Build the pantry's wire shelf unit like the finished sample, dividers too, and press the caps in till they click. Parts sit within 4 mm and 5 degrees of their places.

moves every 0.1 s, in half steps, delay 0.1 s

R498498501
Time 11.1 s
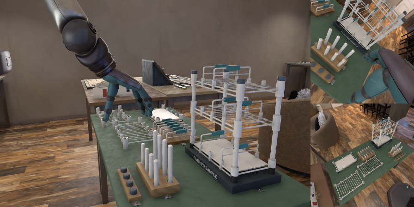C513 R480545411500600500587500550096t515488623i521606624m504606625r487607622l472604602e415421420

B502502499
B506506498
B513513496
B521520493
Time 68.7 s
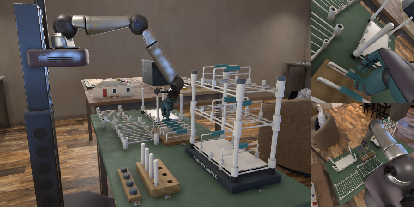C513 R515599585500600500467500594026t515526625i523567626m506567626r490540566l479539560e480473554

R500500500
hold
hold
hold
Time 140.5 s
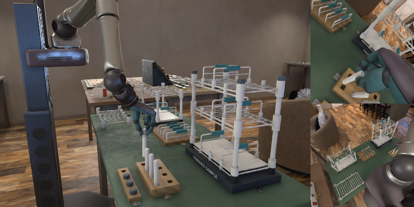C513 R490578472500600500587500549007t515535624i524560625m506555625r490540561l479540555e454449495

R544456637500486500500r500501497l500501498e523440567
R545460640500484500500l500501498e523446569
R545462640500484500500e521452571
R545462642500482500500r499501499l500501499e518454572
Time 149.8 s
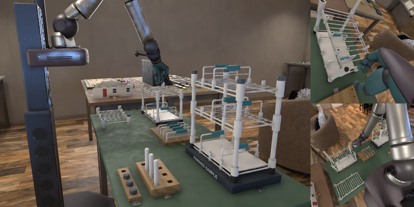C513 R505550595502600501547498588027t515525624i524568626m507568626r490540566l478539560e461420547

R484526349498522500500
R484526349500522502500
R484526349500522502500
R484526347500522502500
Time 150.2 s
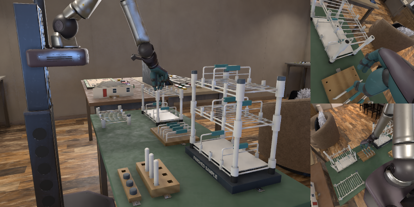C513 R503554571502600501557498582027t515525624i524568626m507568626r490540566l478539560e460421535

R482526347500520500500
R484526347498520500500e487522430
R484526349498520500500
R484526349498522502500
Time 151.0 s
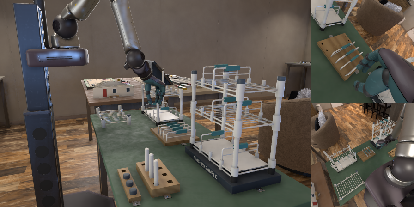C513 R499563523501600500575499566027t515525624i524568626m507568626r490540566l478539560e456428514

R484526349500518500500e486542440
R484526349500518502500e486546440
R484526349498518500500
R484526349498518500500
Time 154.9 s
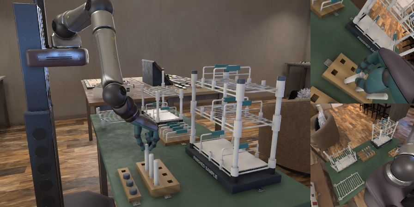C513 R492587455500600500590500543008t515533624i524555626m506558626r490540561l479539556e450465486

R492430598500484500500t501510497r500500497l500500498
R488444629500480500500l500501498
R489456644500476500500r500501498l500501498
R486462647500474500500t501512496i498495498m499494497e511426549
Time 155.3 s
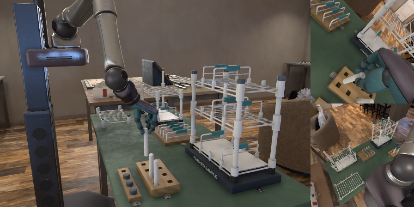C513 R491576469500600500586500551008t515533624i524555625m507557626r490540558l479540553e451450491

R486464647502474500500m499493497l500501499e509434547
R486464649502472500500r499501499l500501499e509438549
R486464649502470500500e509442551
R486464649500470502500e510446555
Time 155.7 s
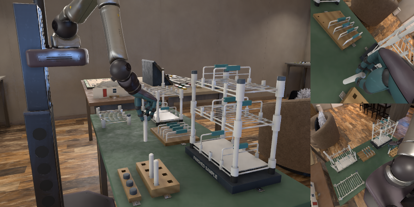C513 R489570493501600500578500563008t515534624i524555626m506557626r490541557l478541551e453438499

R488464650500470500500i499494498r500502499l500501499e508448557
R486464647500468500500e510452559
R486466649502468500500e510456559
R486466647502466500500e509458561
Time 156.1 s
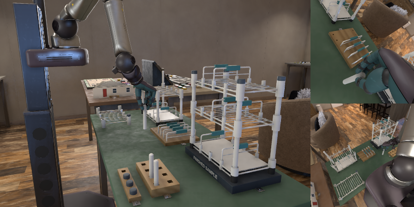C513 R488565516500600500566500575008t515534624i524555626m506557626r490543556l478542550e454430508

R486466647500466500500e509460565
R486464647500466500500e507462567
R486464647500466500500e506464571
R486464649500466500500e506468573
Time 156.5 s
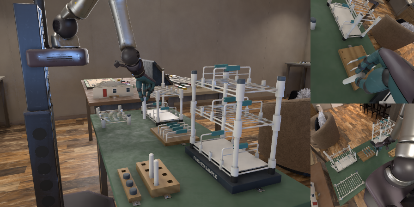C513 R486560539500600500551500586008t515534624i524555626m506557626r490543556l478542550e455423518

R486464649500466500500e504470575
R486466647500466500500
R484466647502466500500
R486466647502466500500
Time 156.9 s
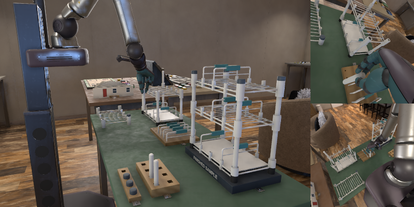C513 R484554563500600499534500594008t515534624i524555626m506557626r490543556l478542550e456418530

R486464647502464500500
R486464647500464500500
R486464647500466500500e494484590
R486466647500466500500e492488590
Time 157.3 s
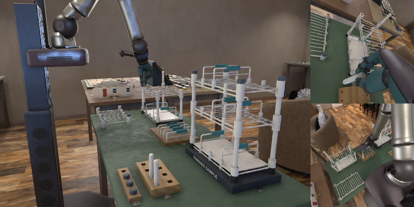C513 R482549586500600500516500599008t515534624i524555626m506557626r490543556l478542550e456415544

R486464645502468500500e488490589
R486464645502468500500e486494593
R486464645502468500500e484496595
R486464647500468500500e482500595
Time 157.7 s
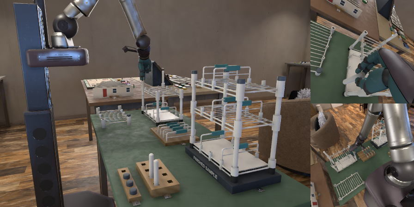C513 R481544609500600500498500600008t515534624i524555626m506557626r490543556l478542550e455413558

R486464645500468498500e480504592
R486464645500470498500e478510590
R486466645500472498500e478514588
R486466645502472500500
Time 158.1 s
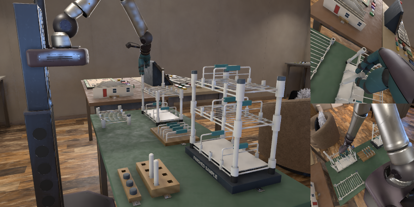C513 R479538633500600500480500598008t515534624i524555626m506557626r490543556l478542550e451413573

R486464645502474500500
R487464643502474500500
R487466641500476500500
R488476631500478500500e486544577
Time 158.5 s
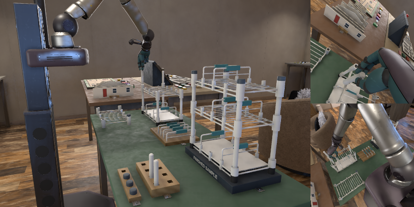C513 R477533656500600500466500594008t515534624i524555626m506557626r490543556l478542550e448416587

R490488616500482500500e493548568
R491506582502488498500e503546551
R495520550502492498500e508540535
R496520522
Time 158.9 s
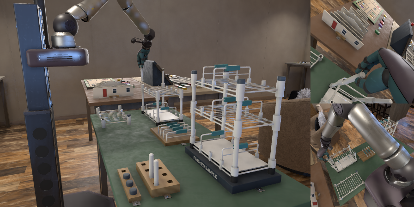C513 R476532674500600500457500590008t515534624i524555626m506557626r490543556l478542550e446423599

R497512508
hold
hold
Rt500511497i498493497m500494497
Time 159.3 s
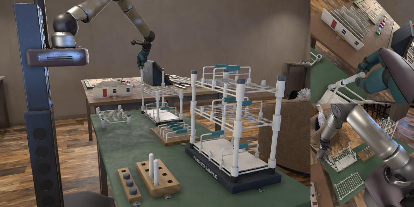C513 R475534676500600500456500590008t515534624i524555626m506557626r490543556l478542550e447426601

hold
hold
hold
R499498494t501508498i499496499m500496499
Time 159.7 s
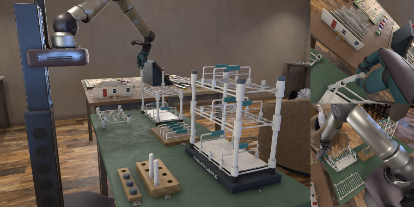C513 R475534676500600500456500590008t515533624i524554625m506557625r490543556l478542550e447426601

R499498492l500500501
Rt501509498
Rm500495498
hold
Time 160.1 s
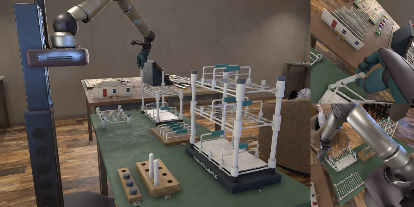C513 R475534676500600500456500590008t515533624i524555626m507558626r490543556l478542551e447426601

hold
R502506498
R504512498502500498500
R504520498
R502522498
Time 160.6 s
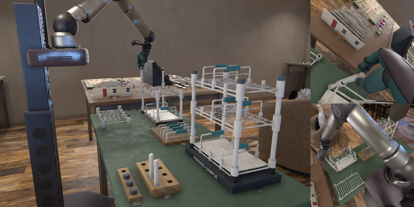C513 R476535676501600501456500590008t515533625i524555626m507558626r490543556l478542551e447426601

R498526498
R498528498
R498530496
R498530496
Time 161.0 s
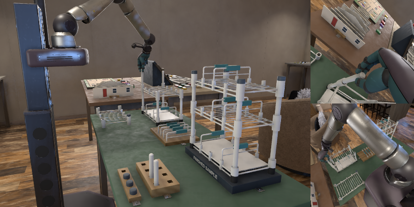C513 R476539676501600501456499590008t515533625i524555626m507558626r490543556l478542551e449429601

R500524496
R498518498
R498510498
hold
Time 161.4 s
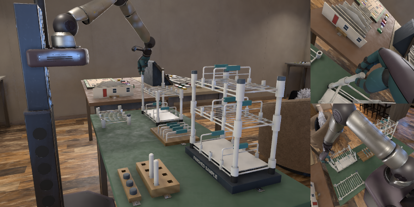C513 R476544676501600501456499590008t515533625i524555626m507558626r490543556l478542551e450432602

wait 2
Rt501504499i499498499m500497499
R500496498t501500500i500500501m500499500
R500494498t500498500i500502500m500502500
R498490498t500496500i500504500m500504500
R498478496t500491499i501513499m500512499r500499502l500500501
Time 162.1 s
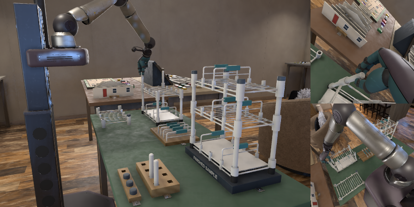C513 R476544676501600501456499590011t515531625i524556626m507558626r490543556l478542551e450432603

R499462492i500512499m500510499r500500504l501497503
R501448476500504500500t500497500i499507500m499505500r500499504l501498503e491460475
R501444450500508500500t500501500m499500500r500497504l501498505
R505460414500514500500r500497504
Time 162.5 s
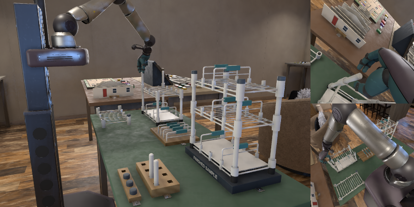C513 R476540675501600501456499590030t515524624i524568625m507569625r490542560l478540554e449429601

R509484380500518500500r500498504l501499504
R511508360500520500500r500500502
R512520350500522500500r500500502e521466414
R512526350500524500500e524474410
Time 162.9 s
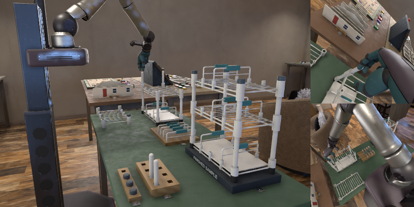C513 R478536660501600501465499593028t515525624i523568626m506568626r490539564l479539559e449419591

R510528348498526500500r500501501e526480406
R510528348498528500500r500501501
R510528348498528502500
R510530348500528502500
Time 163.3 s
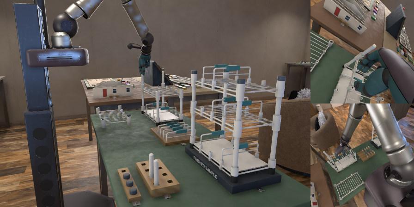C513 R480540636502600501478500597028t515525624i523568626m506568626r490540566l479539559e453415576

R510530348500530502500
R510530348500530500500e519502399
R510530348500532500500e515504399
R510530350500532500500e513508399
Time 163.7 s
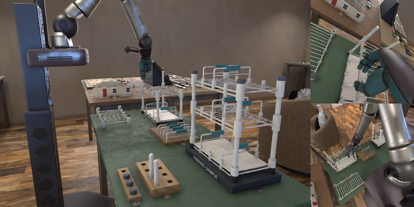C513 R482545613501600501494499600028t515525624i523568626m506568626r490540566l479539559e456414561

R510530350500532500500e508510402
R510530350498532500500e504512406
R510530350498532500500e500514409
R512528350500534500500e497516413
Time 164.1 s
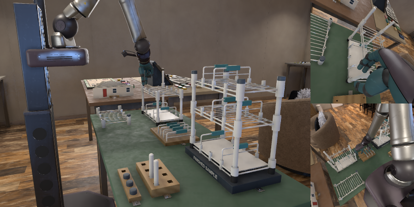C513 R484550589501600501511499599028t515525624i523568626m506568626r490540566l479539559e458416545

R510528350500534500500e495520415
R510528350500534502500e495522419
R510530350500534502500
R510530352500534500500
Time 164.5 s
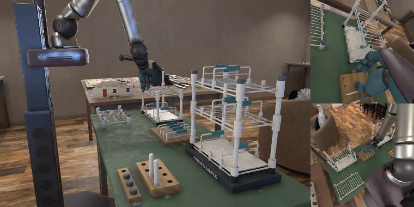C513 R486555565501600500530499596028t515525624i523568626m506568626r490540566l479539559e457419531

R510530352500534500500
R510530350498534500500
R510530350498534500500e489532432
R512530352498532500500e489536434
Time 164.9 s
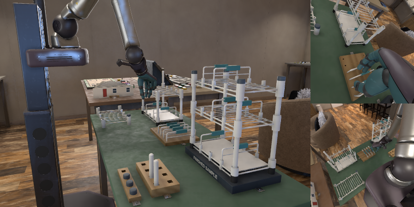C513 R488560542501600500547499588028t515525624i523568626m506568626r490540566l479539559e456423520

R510528352500532500500e489538434
R510528352500532500500e490542441
R510528352500532500500e490544443
R510530352500532500500e490548445
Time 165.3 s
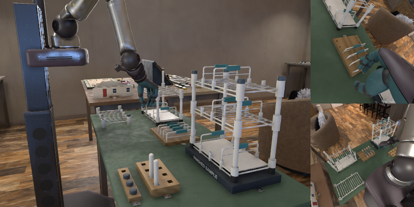C513 R490564518500600500562500579028t515525624i523568626m506568626r490540566l479539559e454429510

R510530352498532500500e490550445
R510528352498530500500e492556447
R510528350498530500500e491558449
R510528352500528500500e491564451
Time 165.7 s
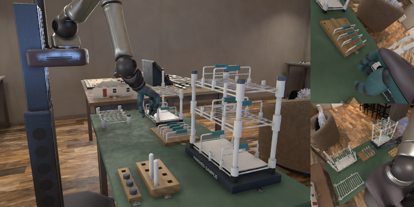C513 R492569495500600500575500567028t515525624i523568626m506568626r490540566l479539559e453437501

R510528352500528500500e489570451
R510528352500526500500e487574452
R510528354498526500500
R510532354498524500500
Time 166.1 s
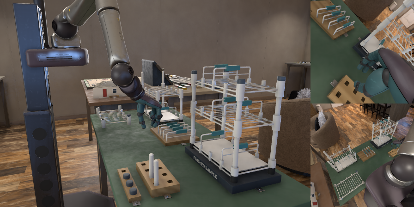C513 R494574471500600501584500554028t515525624i523568626m506568626r490540566l479539559e452447493

R511536360498522500500
R509548382498520498500
R505560412498516498500
R502562448
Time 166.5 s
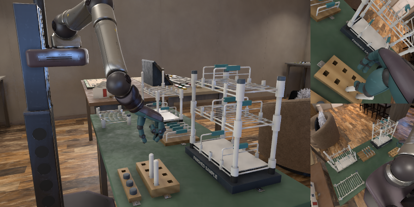C513 R496580448499600500590500544028t515525624i523568626m506568626r490540566l479539559e450462487

R501556476
R499538492
hold
hold
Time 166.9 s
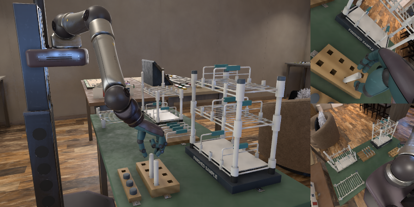C513 R497589442500600500592500540028t515525624i523568626m506568626r490540566l479539559e448475484

R500500502500500500500
R500498502
hold
hold
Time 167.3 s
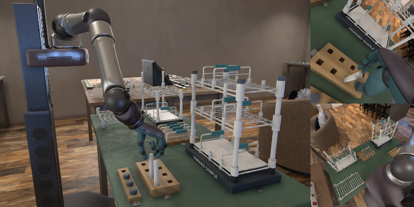C513 R497590442500600500592500540028t515525624i523568626m506568626r490540566l479539559e448476484

R498500504t500504500i500494500m500495500
R497504506
R497506506t500504500i500493499m500494499
Rt500504500i500493499m500494499
R498504502m500495500
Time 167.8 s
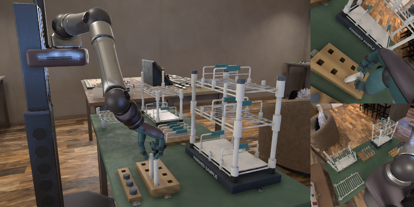C513 R496591442500600500592500540018t515529624i523562626m506563625r490540566l479539559e448476484

Rt500503500i500496500m500496500
R498504502t500504500i500496500m500496500
Rt499500500i500499500m501500500
Rt500504499m500499499
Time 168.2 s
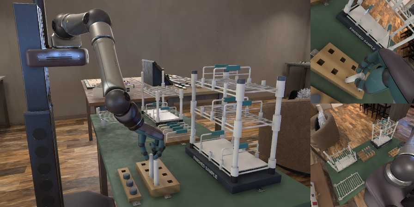C513 R496591442500600500592500540010t515532625i524556625m506558625r490540566l479539559e448477484

R498498502t501509497i499498499m500497498r500500497l500501498
R498484502t501512496i499496498m499495497l501500497e496486496
R500466502t501510497m500495498r500500497l501500497
R501440508500498500500t500510497i499495498m500494498r500500497l501500498
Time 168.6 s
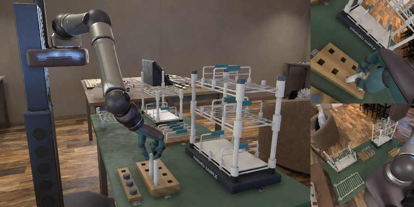C513 R496592442500600500592500540009t516534624i523556625m506558625r490540564l479539557e448477484

R504422523500496500500r500500497l500500498
R512418556500492500500r500500497l500500498
R520424591500488500500r500500497l500500498
R527438622500484500500e531402550
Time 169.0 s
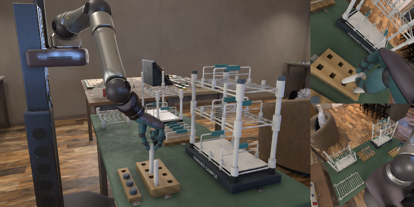C513 R497581445500600500591500541008t516534624i523556625m506558625r490540560l479539554e449466486

R532448636500480500500r500501498l500501498e528412553
R531456642502478500500e526422555
R533458642502476500500e526430559
R531458642500476500500r499501499l500501499e527436563
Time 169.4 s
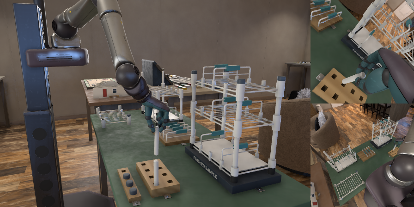C513 R502573465500600500587500550008t516534624i523556625m506558625r491541558l479540552e454451494

R533458642500476500500e525440565
R531458642500476500500e523444567
R531458642500474500500r500501499l500501499e521448567
R531458642500474500500e519452568
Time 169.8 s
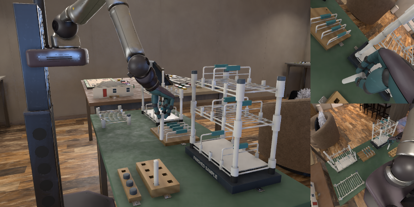C513 R508566487500600500580500561008t516534624i523556625m506558625r490542557l478541551e458441504

R531458640500474500500e519456570
R531458642502472500500e516460572
R531458642502472500500e516464574
R533458642502472500500e514466576
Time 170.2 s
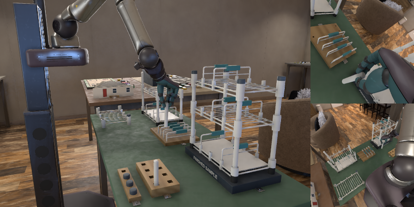C513 R513560509500600499570500571008t516534624i523556625m506558625r490542556l478542550e460433515

R533458642500472500500e514470578
R531458642500472500500e512472578
R531458640500472500500e510476577
R531458640500472500500e508480577
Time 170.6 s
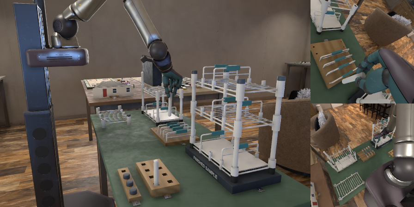C513 R519554531500600500558500581008t515534624i523556625m506558625r490542556l478542550e463428527

R533458640500472500500e508484577
R533458642500472500500
R531458642500474500500
R531458640502474500500
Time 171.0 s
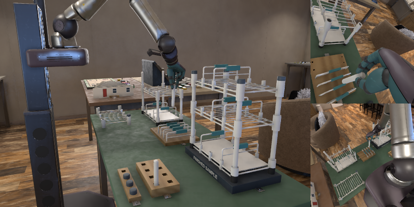C513 R524547554500600500545500589008t515534624i523556625m506558625r490542556l478542550e464425539

R531458640502474500500
R533458640502474500500
R531458640500476498500m499493497r500501500e504510573
R531458640500478498500e504514571
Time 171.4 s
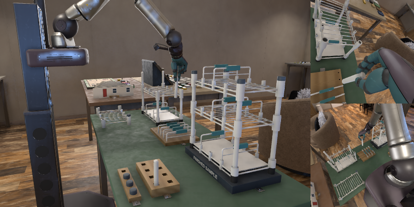C513 R529541576499600500532500595008t515534624i523556625m506558625r490542556l478542550e465425552

R531458640500478498500e505518569
R531458640500478500500e506526571
R531460638500480500500e508534571
R529470628500482500500e511540566
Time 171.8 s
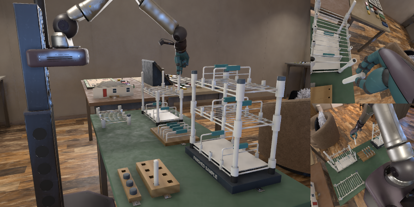C513 R535535598500600500519500598008t516534624i523556625m506557625r490543556l478542550e465427563

R524484611500486498500
R518504578502490498500
R509518547502494500500
R504520521502496500500
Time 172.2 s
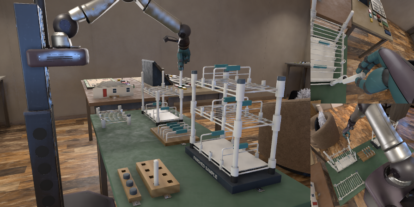C513 R539532617500600500511500599008t515534624i523556625m506557625r490543556l478542550e467433573

hold
hold
hold
hold
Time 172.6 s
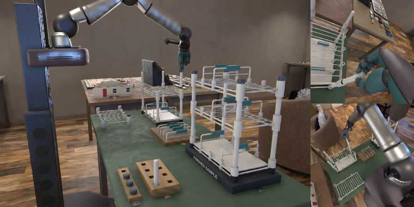C513 R540534620500600500509500600008t515534624i523556625m506557625r490543556l478542550e468436574

R500506500500500498500
R500514500502500498500
R500520500
R498522500502500498500
R498526498
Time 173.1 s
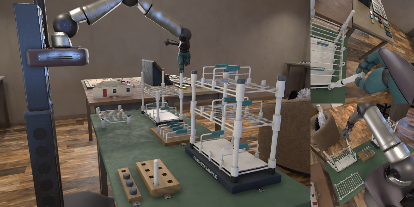C513 R540536620500600501509499600008t515534624i523556625m506557625r490543556l478542550e469437574

R498530498
R498532498
R498530498
R498524498
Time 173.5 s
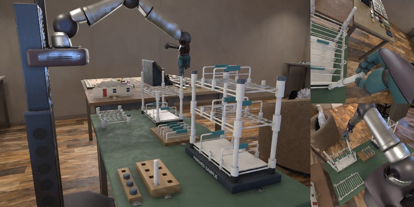C513 R540541620501600501509499600008t515534624i523556625m506557625r490543556l478542550e470440574

R498518498
hold
hold
hold
